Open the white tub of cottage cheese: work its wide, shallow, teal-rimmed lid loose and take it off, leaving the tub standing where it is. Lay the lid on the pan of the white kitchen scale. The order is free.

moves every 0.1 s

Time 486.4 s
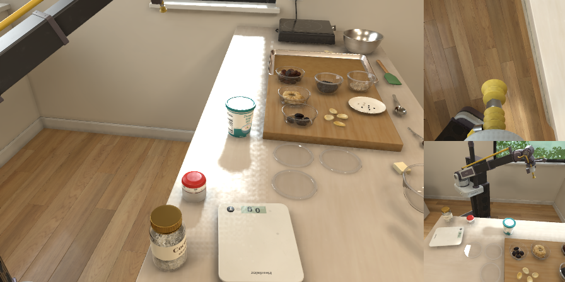C534 R459576549510590542598498481040e439543512

hold
R504503496500501500500
R510507490501502500500
R517513481503504497500
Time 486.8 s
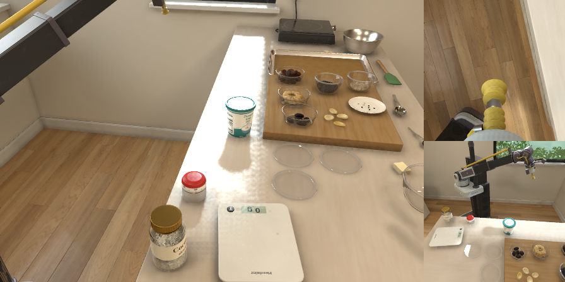C534 R462578547511590542598498480040e440544511

R524517474505507494500
R527519469507509491500
R528519468508509488500
R527519468508509485500
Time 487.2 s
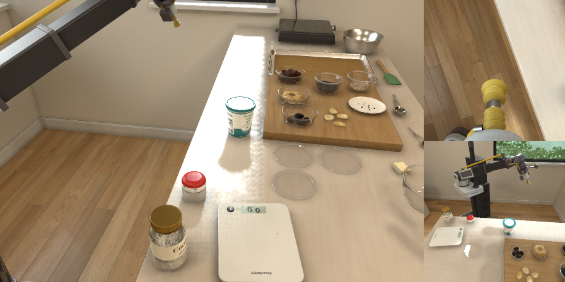C534 R472586535527583548594488468040e442553498

R527518468508509484500
R528519466507509483500
R530520463504509483500
R532522461500509487500
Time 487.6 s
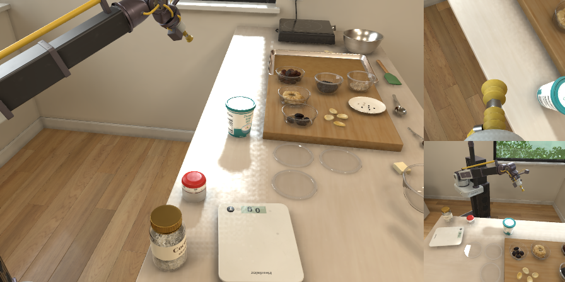C534 R484593522550571550585471456040e441565484

R534522459497508492500
R536523458496508497500
R536524458496507500500
R535524460496507503500
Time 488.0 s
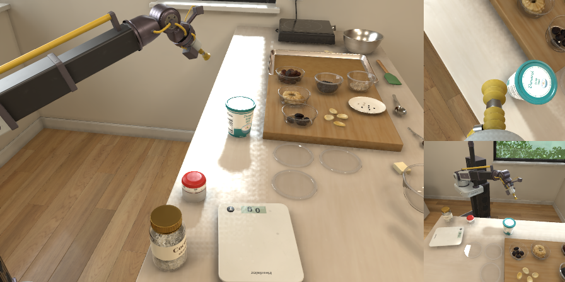C534 R498602506557571541579466449040e449574474

R534524462494507508500
R530522468492506512500
R526520474490505515500
R522518480490504516500
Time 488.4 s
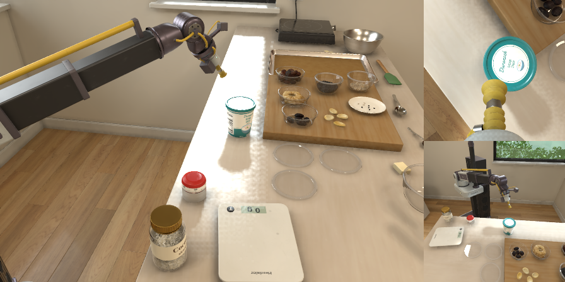C534 R509611494547583528580473447040e464577468

R519516485490503517500
R518516488491502516500
R517516491492502515500
R514515495494502512500
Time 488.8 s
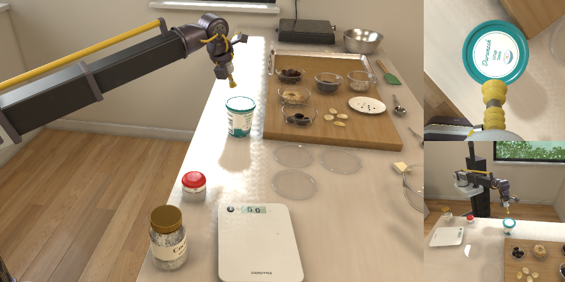C534 R516617490530594517583483447040e479577469

R513514499495501508500
R509511501497500505500
hold
hold
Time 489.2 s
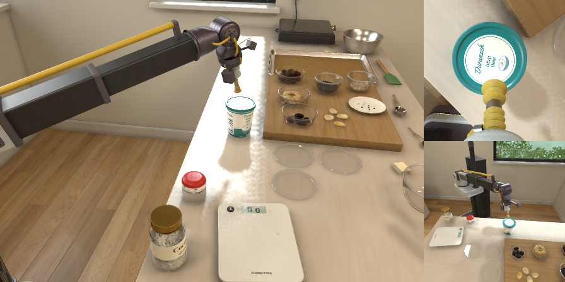C534 R519621490524596513584487447040e486580472

hold
hold
R502504502499500502500
R504509504497500505500
R505512505495500509500
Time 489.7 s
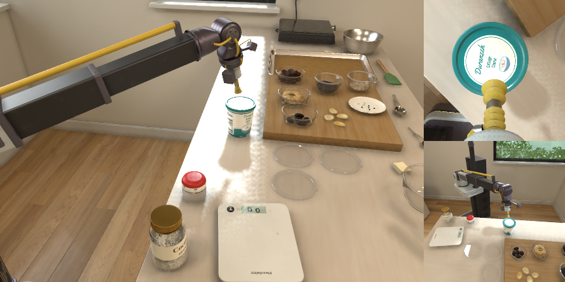C534 R520622490522597513584488447040e488581473

R504512505493500512500
R503512504493500513500
R503513504493500512500
R502515503495500509500
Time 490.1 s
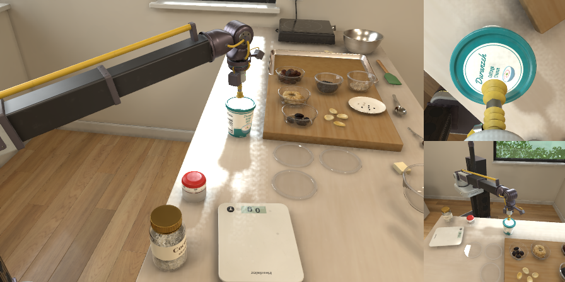C534 R521627492505600503585497448040e497584479

R502515502497500506460
R501513501
R500509500
R499505500
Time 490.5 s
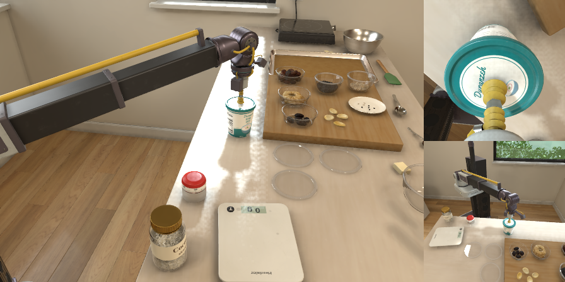C534 R522632493500600500585500448040e500588481

R500503500
hold
hold
R500499500
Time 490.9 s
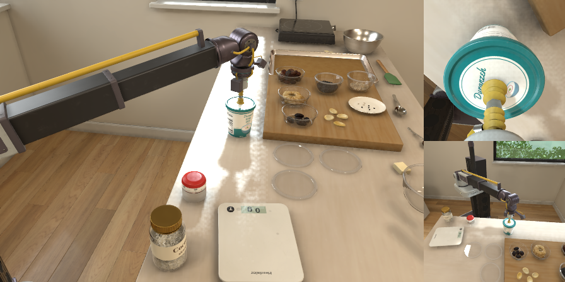C534 R522633493500600500585500448000e500588481

R500496500
R500493500
R499490499
R499491499
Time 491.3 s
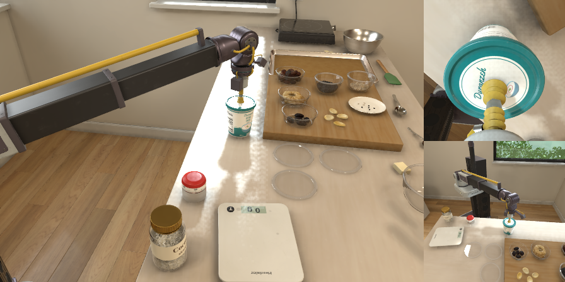C534 R522632493500600500585500448000e500587481

hold
R500495500
hold
hold
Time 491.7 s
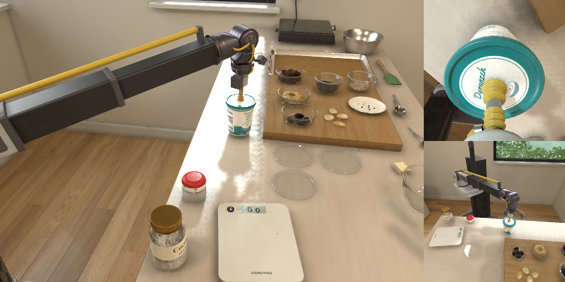C534 R522630493500600500585500448000e500586481

hold
R506498499
R513498498
R517500497500501500500
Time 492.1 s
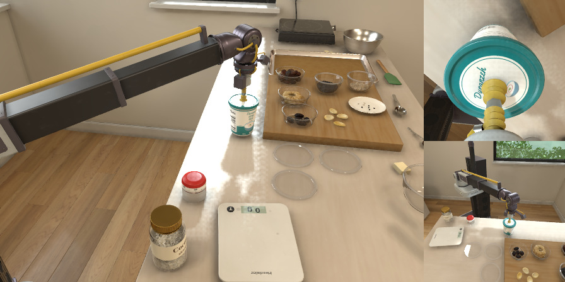C534 R525630493500600500585500448000e502586481

R517501497
R514501497500501500500
R512500497500501500500
R509500498
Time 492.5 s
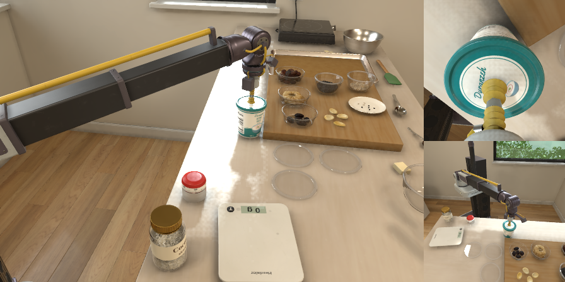C534 R531631491500600500584500446000e508587480

R508499499500501500500
R507499499
R506499499
R505501499
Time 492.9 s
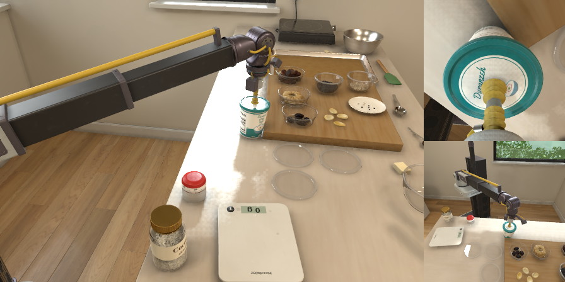C534 R533631491499600500584501446000e511587480

R502505499500500499530
R500504499
hold
hold
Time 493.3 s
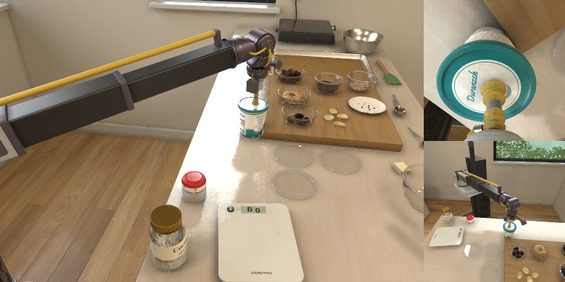C534 R534633491500600500584500446040e512588480

R500501500
hold
hold
hold
R500499499
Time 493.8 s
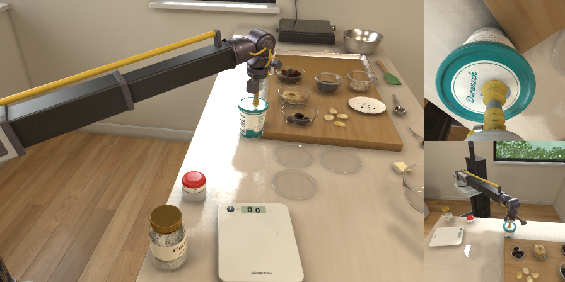C534 R534633491500600500584500446040e512588480

R501494499
R503489499500500501500
R509486499501500505500
R514488498502500509500
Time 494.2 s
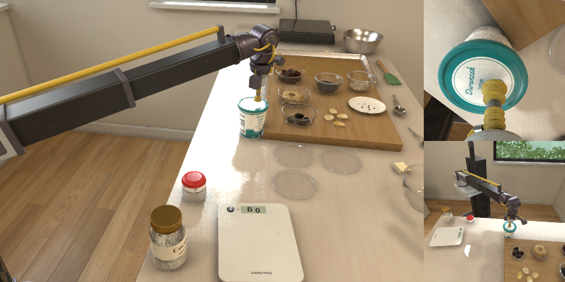C534 R536629491496600501584504446040e514585479

R512493497
hold
R500498500500500501500
hold
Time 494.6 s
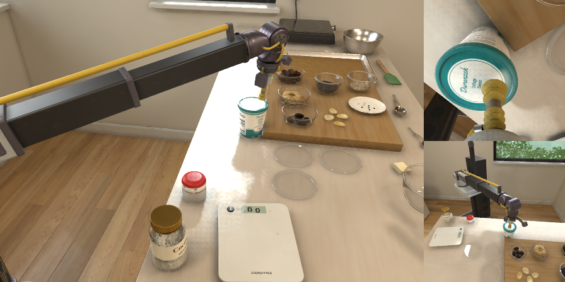C534 R538628490491600502584508446040e520584478

hold
R499500500
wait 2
R499500500
hold
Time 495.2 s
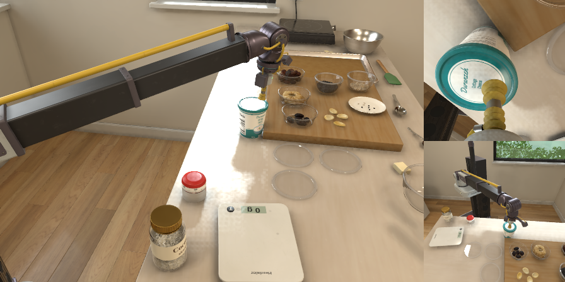C534 R538628490491600501584508446040e520584479

hold
R500500500
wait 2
R508500499500500502500
R517502498501500505500
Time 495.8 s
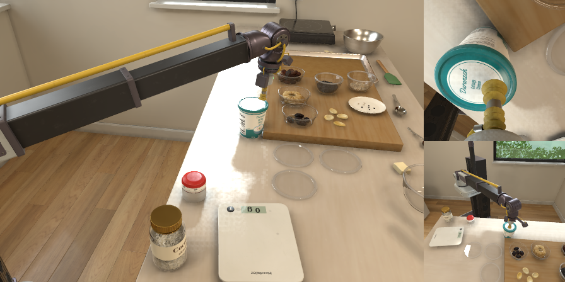C534 R539628490490599501584510446040e521584479

R525505496502500509500
R526509496502499512500
R519515497502500511500
R510522499501500507500
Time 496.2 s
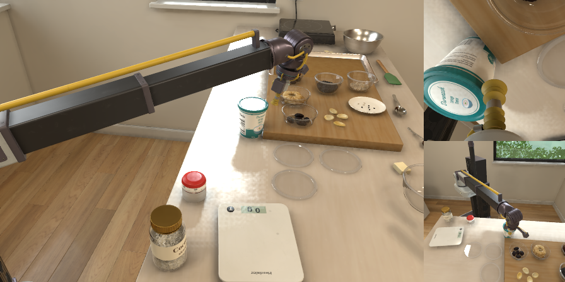C534 R548631489477597504582521447040e536588477

R499521500501500503500
R493516500
R490509501
R490503502
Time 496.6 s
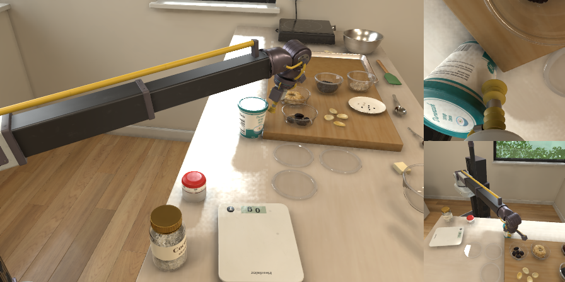C534 R546638489474597504581524447040e536594477

R493498502
R497495501
R499493500
R500493500
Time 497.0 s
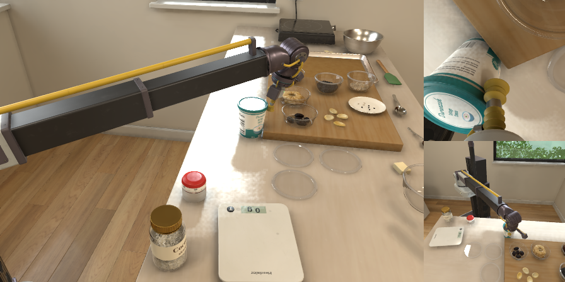C534 R545636490475597504581524447040e534593477

R501495499
R501496500
R501495499
hold
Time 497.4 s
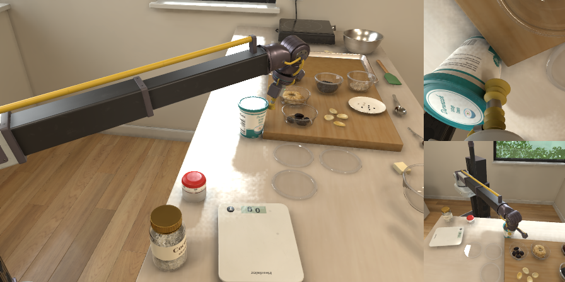C534 R545635490475597504581524447040e535592477

R501498499
hold
R500499500
hold
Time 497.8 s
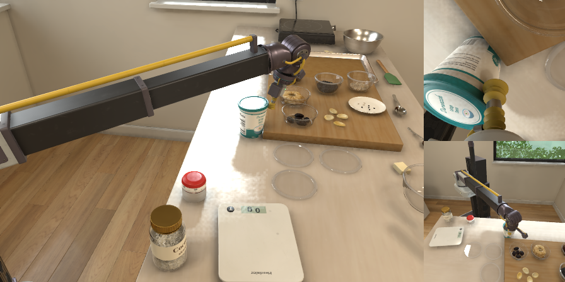C534 R545635489475597504581524447040e535591477

hold
hold
R500504500
R501506500
R506502499
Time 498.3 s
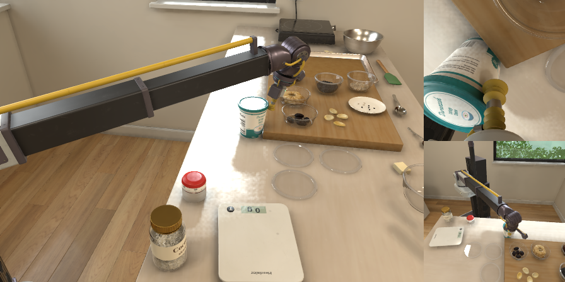C534 R546636490474597504581524447040e535592477

R509493498
R503482499499500498500
R491477501499500495500
R480480503498500489500
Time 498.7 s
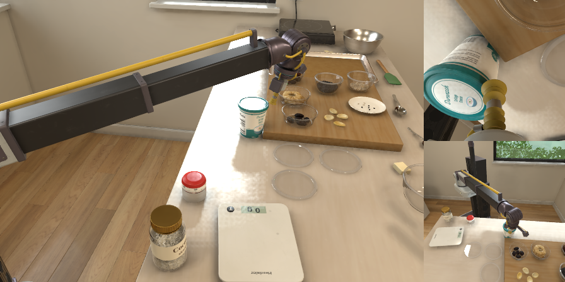C534 R545630490478598504582520447040e535587477

R474488504497500485500
R470495505497500484500
R469500505498500486500
R475506504499500491500
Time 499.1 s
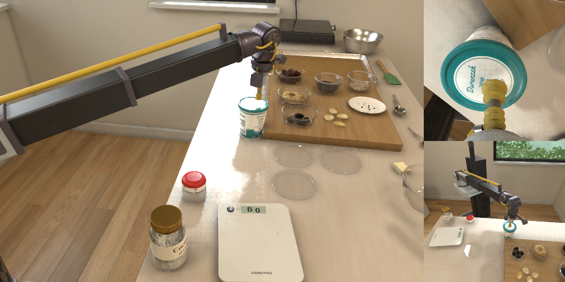C534 R535628491496600501584503446040e515584480

R485512503499500496460
R494513501
R498510501
R499505500
